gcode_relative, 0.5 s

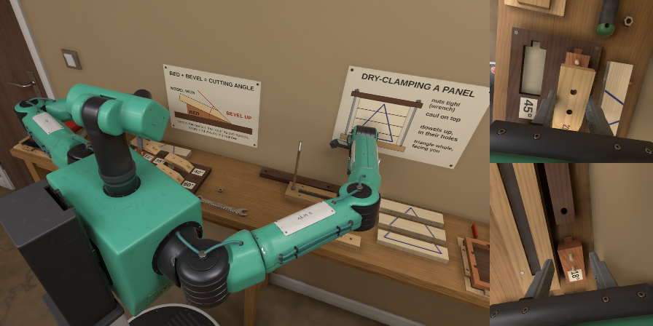R 802 -241 87, 6 3 -100, 91 41 7, 54. L 384 502 102, -6 17 -98, 93 36 1, 43. Base. Camera -155 -550 885, 59 52 -62, 68 -74 2

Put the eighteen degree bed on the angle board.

T1 G91 G1 X0.3 Y-0.1 Z-0.3
T2 G91 G1 X-8.6 Y27.4 Z-27.9 A0.8 B0.3 C-0.1 S33.1
